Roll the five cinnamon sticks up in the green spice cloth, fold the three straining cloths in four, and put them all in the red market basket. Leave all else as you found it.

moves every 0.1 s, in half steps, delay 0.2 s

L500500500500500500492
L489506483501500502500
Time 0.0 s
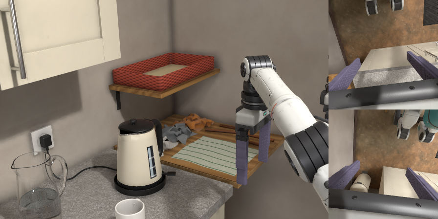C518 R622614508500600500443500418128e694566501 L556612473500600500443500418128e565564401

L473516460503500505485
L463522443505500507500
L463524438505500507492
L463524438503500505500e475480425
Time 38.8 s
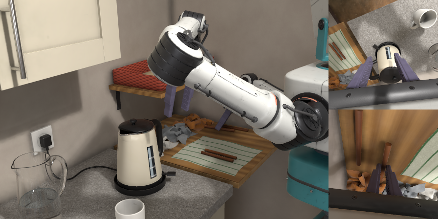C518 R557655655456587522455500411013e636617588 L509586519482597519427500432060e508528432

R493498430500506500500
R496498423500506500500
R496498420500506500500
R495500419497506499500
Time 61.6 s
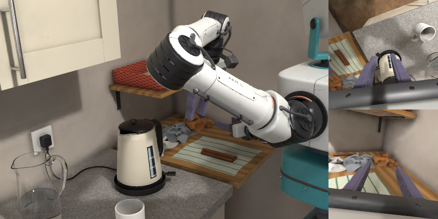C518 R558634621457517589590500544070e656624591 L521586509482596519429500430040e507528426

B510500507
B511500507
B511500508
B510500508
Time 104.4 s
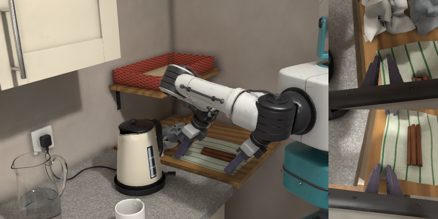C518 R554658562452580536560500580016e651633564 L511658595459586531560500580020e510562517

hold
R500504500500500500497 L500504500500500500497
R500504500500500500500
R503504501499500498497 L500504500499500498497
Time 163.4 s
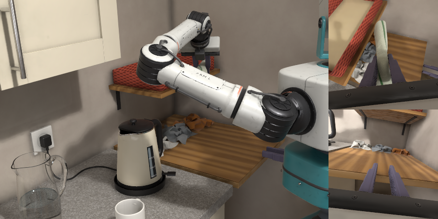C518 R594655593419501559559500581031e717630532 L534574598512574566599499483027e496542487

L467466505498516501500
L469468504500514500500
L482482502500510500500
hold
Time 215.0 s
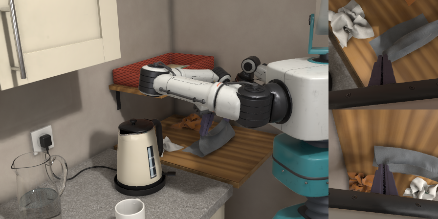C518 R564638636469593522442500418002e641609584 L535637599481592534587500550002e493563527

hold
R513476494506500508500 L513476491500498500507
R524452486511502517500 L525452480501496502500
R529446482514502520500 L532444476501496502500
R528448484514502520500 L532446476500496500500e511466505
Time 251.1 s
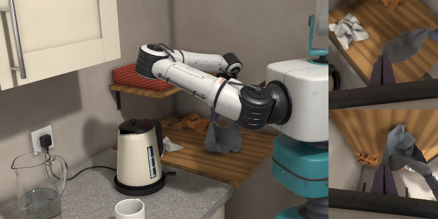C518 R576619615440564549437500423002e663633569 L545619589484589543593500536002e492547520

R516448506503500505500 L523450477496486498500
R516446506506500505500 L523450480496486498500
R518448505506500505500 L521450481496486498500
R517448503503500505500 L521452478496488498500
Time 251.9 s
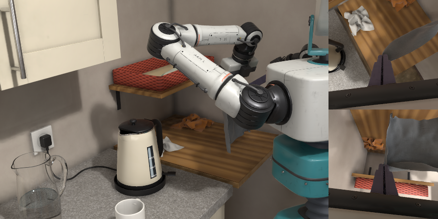C518 R583595617435555552437500422002e662625578 L554596579477591535583500555002e501533523

hold
hold
L500500500
hold
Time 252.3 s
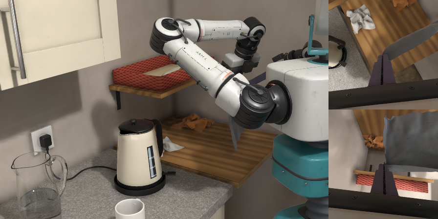C518 R584593617435555553437500422002e661623580 L555594578477591533582500557002e504530523

hold
hold
hold
hold
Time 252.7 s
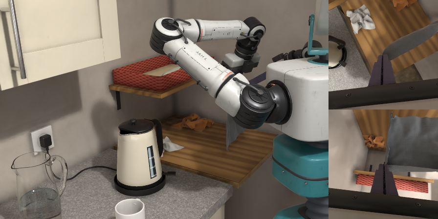C518 R584593617435555553437500422002e661623580 L555594578477591533582500557002e503530523

hold
hold
hold
hold
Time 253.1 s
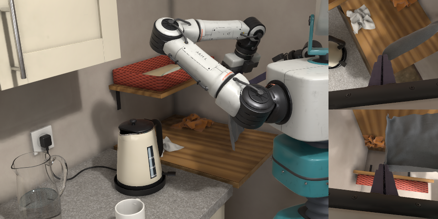C518 R584593617435555553437500422002e661623580 L555594578477591533582500557002e503530523

hold
hold
hold
hold
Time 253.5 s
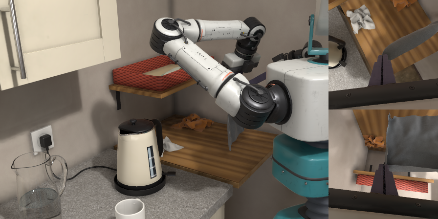C518 R584593617435555553437500422002e661623580 L555594578477591533582500557002e503530523

hold
hold
hold
hold
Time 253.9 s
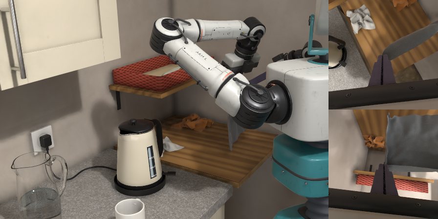C518 R584593617435555553437500422002e661623580 L555594578477591533582500557002e503530523

hold
hold
hold
hold
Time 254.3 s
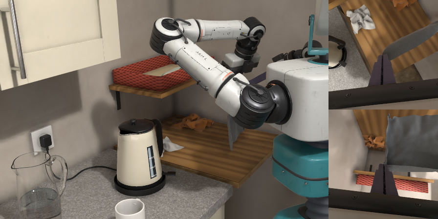C518 R584593617435555553437500422002e661623580 L555594578477591533582500557002e503530523

hold
hold
hold
hold
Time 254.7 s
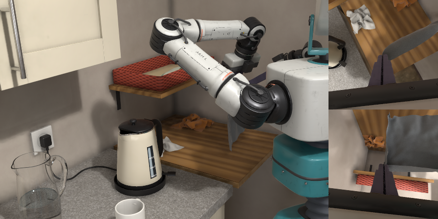C518 R584593617435555553437500422002e661623580 L555594578477591533582500557002e503530523

hold
hold
hold
hold
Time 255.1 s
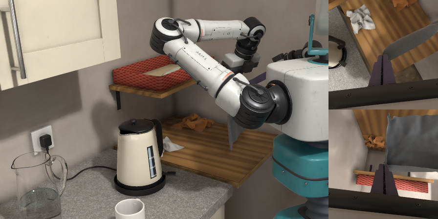C518 R584593617435555553437500422002e661623580 L555594578477591533582500557002e503530523

hold
hold
hold
hold
hold
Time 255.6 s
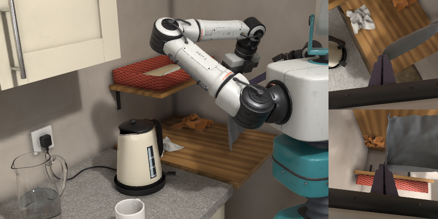C518 R584593617435555553437500422002e661623580 L555594578477591533582500557002e503530523

R498514504498496497500 L497514502500502500500
R493530507495492493500 L492530503500506500500
R490536510495490493500 L491536504500510500500
R488536508495490493500 L487536506500510500500
R485538510494490492500 L485536510500508500500
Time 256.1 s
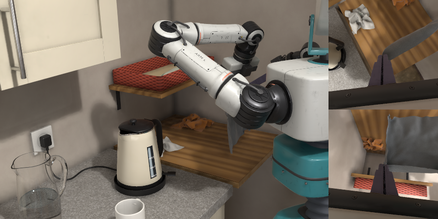C518 R583597618435558549440500420002e662624579 L554598579478591534584500554002e502532523

R480538514493490490500 L480536514503506501500
R477536516492490488500 L477536516503506501500
R474534515492488488500 L477536516501506502500
R471532518495490489500 L475530517501506502500
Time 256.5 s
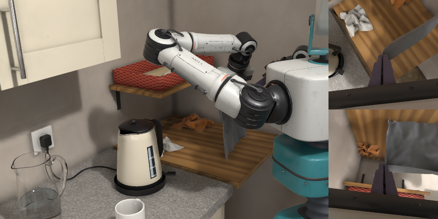C518 R579606621435564541446500416002e663624579 L551606581480591536587500549002e498537522

R470528520496494491500 L472528519503504501500
R470526520497496492500 L470526520503502501500
R470526520495494493500 L470524520503502501500
R470524520495494493500 L470524520
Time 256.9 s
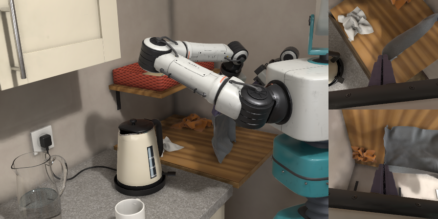C518 R573612625438571534452500412002e660621581 L545613585481590538589500546002e495543521

R470524520497494492500 L471524522503502501500e492512491
R469524521497494492500 L469524521
R469524521497496492500 L469522521504502502500
R469524521498496494500 L469524521
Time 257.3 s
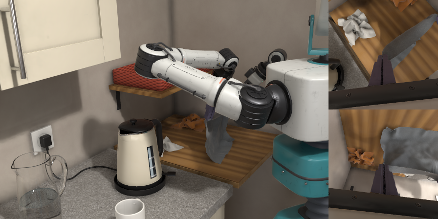C518 R566618630441576529456500410002e655618583 L538618590481590540589500545002e492547519

R467526520497498495500 L469524521504502502500
R469524521497498495500 L469524521
R467524523499498496500 L469524521503502501500
R467524523499498496500 L468522524504502502500
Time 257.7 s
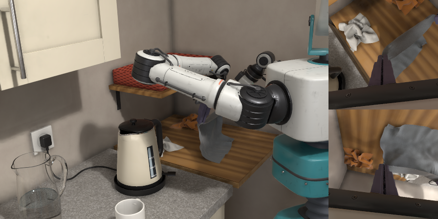C518 R559624635445579525459499409002e649614585 L531624595480588542590500543002e490551517

R469524521499498496500 L467524523
R470524523499498496500 L469524521504500502500
R469522521499498496500 L470522520
R480512514 L482512512
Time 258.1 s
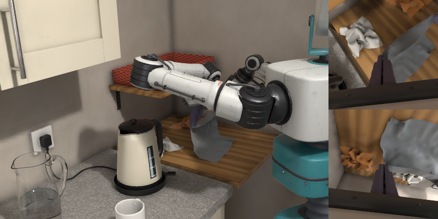C518 R552629640447582523460500408002e643609586 L524629600479587544590500543002e488554517

R495504503 L493504505
hold
hold
hold
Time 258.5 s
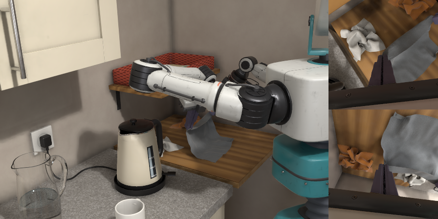C518 R548632642448583522461500408002e639605586 L521631603479587545590500543002e488557516

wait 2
R496510505498498501500 L503512498501502502500
R491522508498496501500 L507524495e501504504
R492526506500496500500 L508530494502500499500e501508504
R497524502501496502500 L513526494502500499500e502508506
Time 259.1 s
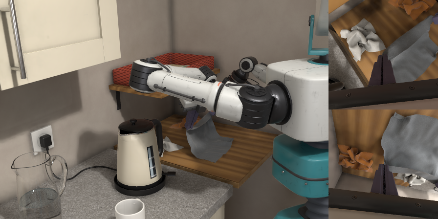C518 R548633642448583522461500408002e639605586 L521632602479587545591500542002e488557516

R510524493 L520524486501500502500
R524522486 L526520482
R534520479 L533520477503500501500
R537520477501500502500 L535520476
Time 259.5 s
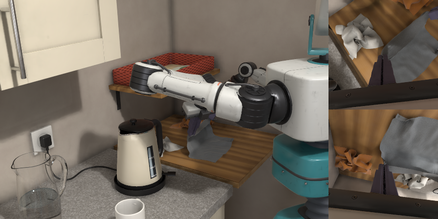C518 R548638643447582520464500407002e639607585 L524638600479586546591500542002e488559518

R538528474 L536526475
R539534476 L538532474501500502500
R537534477 L538536474
R535534476 L536534475503500501500
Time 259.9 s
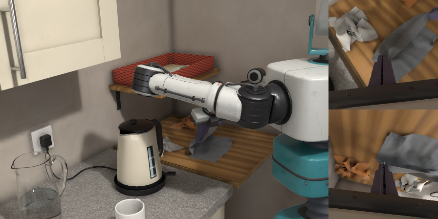C518 R556643637446582521464500407002e648617582 L531643595478585547591500542002e489561521

R528530481499500503500 L530530480e512514521
R521526485 L523526484
R521524488 L518522488
R518522488 L515524487
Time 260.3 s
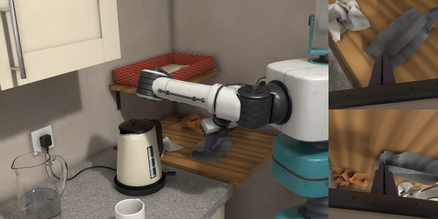C518 R563650632445581521464500407002e656625578 L539651590478584549591500542002e492566526

R515522490 L515522490
R513520491 L513518491
R508512494500498500500 L508510494501500502500
hold
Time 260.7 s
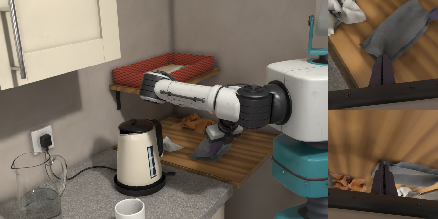C518 R567655630445581521464500407002e661628575 L543656587478584549591500542002e494569529

hold
hold
R506498498 L505502497
R513498494500500500518 L510502490500500500518
